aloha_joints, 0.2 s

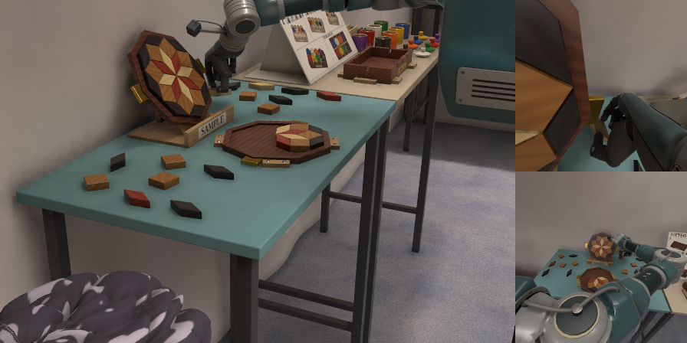R joints 82 49 -94 80 49 -71 83, 669 -321 35, 1 0 -100, 75 -66 0, 11, tips 17 27 107, 18 64 108, 6 43 70, -10 40 62, -21 40 56. Torso joints 646. Base. Camera -24 1041 479, 37 -85 -39, -92 -40 1
[1.433, 0.849, -1.636, 1.388, 0.853, -1.240, 1.448, 0.12, 0.017, 0.027, 0.107, 0.018, 0.064, 0.108, 0.006, 0.043, 0.070, -0.010, 0.040, 0.062, -0.021, 0.040, 0.056, 0.646, 0.000, 0.000, 0.000]

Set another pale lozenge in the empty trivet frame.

[1.463, 0.947, -1.638, 1.588, 0.856, -1.250, 1.412, 0.00, 0.017, 0.033, 0.104, 0.019, 0.056, 0.105, 0.006, 0.043, 0.067, -0.010, 0.040, 0.059, -0.021, 0.040, 0.054, 0.645, 0.000, 0.000, 0.000]
